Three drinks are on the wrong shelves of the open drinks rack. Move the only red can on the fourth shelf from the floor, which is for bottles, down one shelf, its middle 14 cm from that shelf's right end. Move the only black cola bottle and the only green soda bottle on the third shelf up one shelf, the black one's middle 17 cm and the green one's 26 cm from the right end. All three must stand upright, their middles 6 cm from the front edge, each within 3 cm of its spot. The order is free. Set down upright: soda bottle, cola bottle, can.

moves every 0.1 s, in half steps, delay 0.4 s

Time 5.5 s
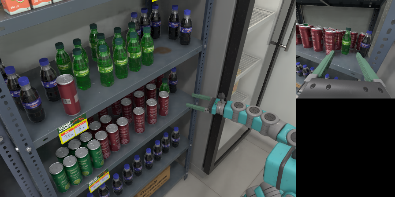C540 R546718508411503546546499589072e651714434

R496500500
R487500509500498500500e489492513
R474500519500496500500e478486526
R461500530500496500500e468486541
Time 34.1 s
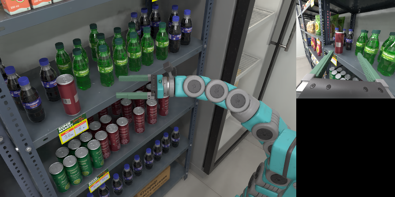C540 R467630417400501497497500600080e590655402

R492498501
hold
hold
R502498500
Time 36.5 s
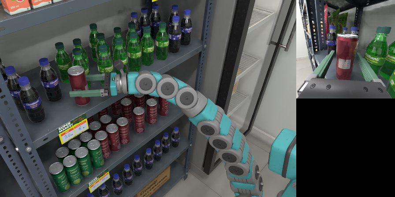C540 R433630422400500492492500600072e553664415

R504498500500500500490
R504498500500500500490
R504498500500500500490
hold
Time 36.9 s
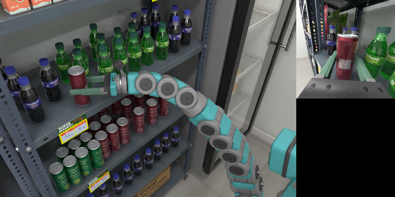C540 R433630422400500492492500600052e553664415

hold
hold
hold
hold
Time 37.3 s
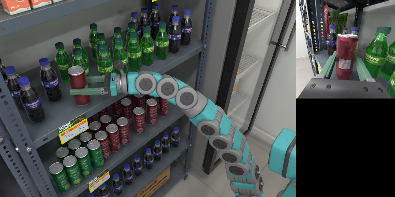C540 R433630422400500492492500600051e553664415

hold
hold
hold
hold
R504496500
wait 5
Re494506501
hold
hold
R502498500e493512509
Re491512509
R502502502
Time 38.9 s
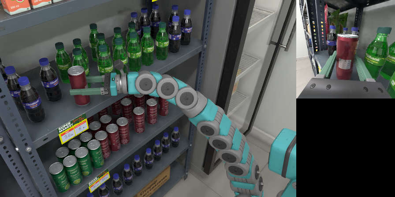C540 R433630422400500493493500600051e552664414

R504498500e493510513
R512480499e492506521
R522474502
R539478506
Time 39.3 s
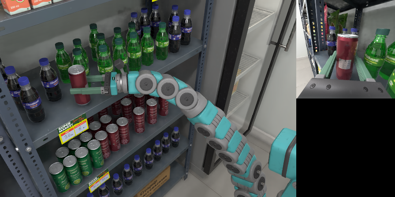C540 R433630423400500493493500600051e551666415

R557486507
R573492505
R587496504
R599496507
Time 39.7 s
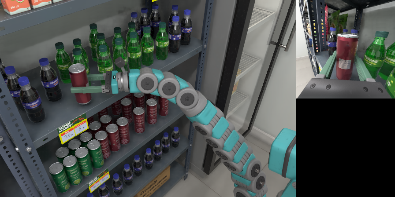C540 R436627422400500492492500600051e554664416

R603496509
R602500513
R601506523500504498500
R594520537500510498500e578496473
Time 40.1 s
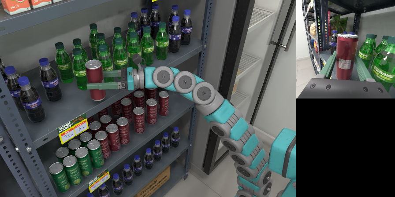C540 R452626424400499492492500600051e572658406

R585534552500516496500e568502472
R576544565502518496500e560506480
R571548572500520498500
R567554574500522498500
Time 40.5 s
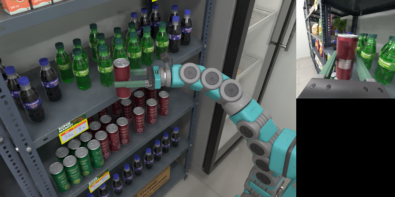C540 R474627428400498494494500600051e592655401

R567554572500522496500
R565558572500520496500
R565560574500520498500
R565560572500520498500
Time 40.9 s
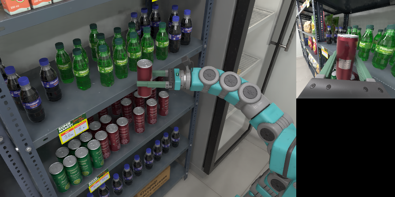C540 R491637442400498507507500600051e606658399

R563564572500522496500
R565564570500522496500
R563566569500520498500
R562566567500520498500
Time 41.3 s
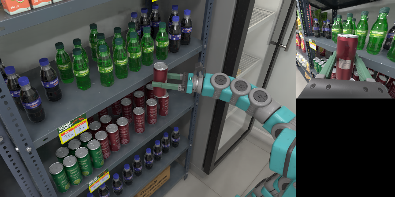C540 R503648456402498520520500598051e615661401

R560572567500520498500
R560572565500518498500
R558576565498518496500
R558574565498518496500
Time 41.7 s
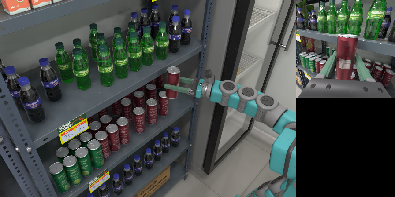C540 R519664472406499535535500594051e630670407

R558576563498518498500
R556578563498518498500
R554576559500516496500
R547564550500514496500
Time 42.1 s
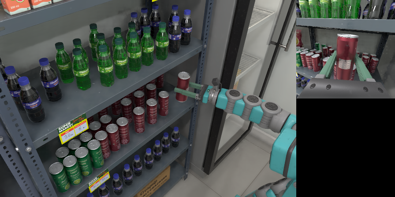C540 R532680486412499547547500588051e641682415

R531538531498510498500
R518522518498506498500
R511516515
R507510509500502500500
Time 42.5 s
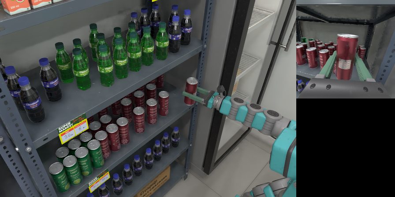C540 R544697499418499558558500582051e650698422

hold
hold
hold
R500498500
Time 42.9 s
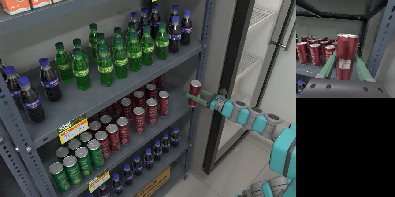C540 R548702503421500561561500579051e651702423

hold
hold
hold
hold
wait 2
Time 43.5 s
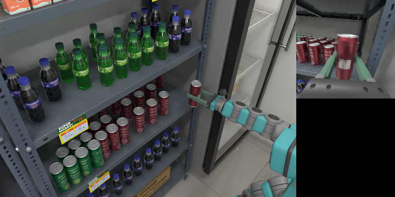C540 R548702503421500561561500579051e651702423

hold
Re498492496
Re495488494
Re493480493
R496500500e487472487
R491504509e473458492
R482510520e454442498
R467520531e433436514
R455528536e420448529
R449534539e413460538
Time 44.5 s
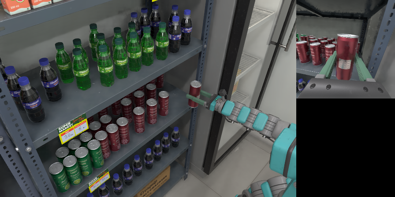C540 R547703502420501561561500580051e651700422

R448534541e414472544
R448532541e420482546
R451530537e428494545
R464528527e447500533
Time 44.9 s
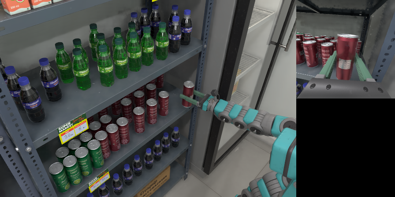C540 R539708509421500561561500579051e638688425

R479520516e466502521
R491516507e479502512
R496516502e489504509
R500510500e496504504
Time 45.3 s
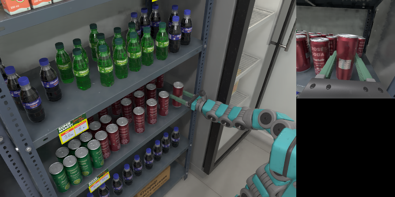C540 R528716518421501561561500579051e621684435

R502502498500500500516e500502502
hold
hold
R500498500
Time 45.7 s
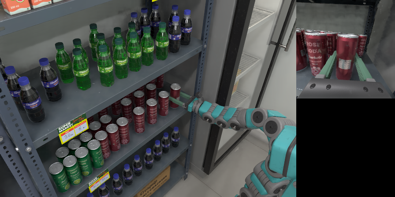C540 R526720520421500561561500579051e615685439

hold
hold
hold
hold
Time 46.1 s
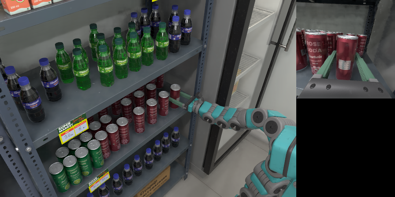C540 R526719520421500561561500579067e615685439

hold
hold
R500500498
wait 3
R509492493
R523484484
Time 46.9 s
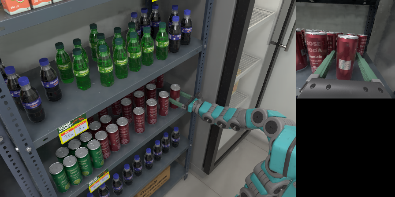C540 R526720519421500561561500579067e615685439

R537472470
R551462461
R558456454
R562454454
R560454454e596536447
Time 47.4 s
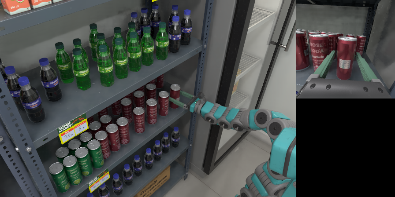C540 R530717516421500562562500579067e620685434

R554458459e582540450
R542470472e550524459
R529478483e517496462
R513490491
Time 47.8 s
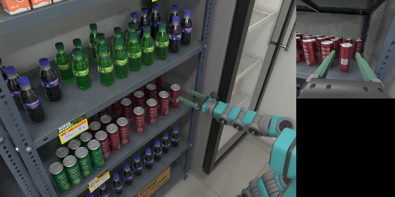C540 R543707505421500561561500579067e639689421

hold
hold
hold
R500500502
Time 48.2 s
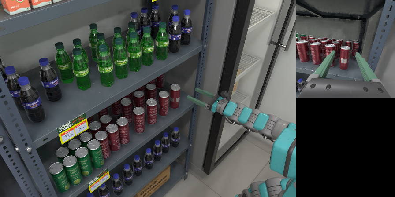C540 R550702500421500562562500579067e645690413

hold
hold
hold
hold
hold
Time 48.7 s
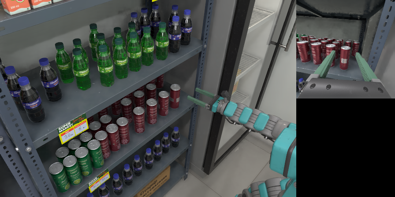C540 R550702501421500561561500579067e645690413

hold
hold
hold
hold
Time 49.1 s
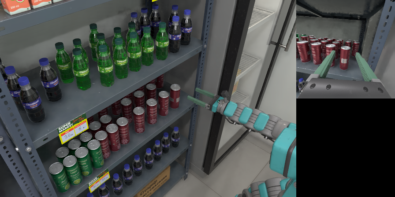C540 R550702501421500561561500579067e645690413

hold
hold
hold
hold
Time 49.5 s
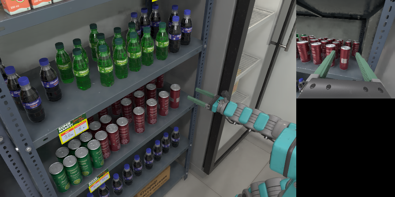C540 R550702501421500561561500579067e645690413

done
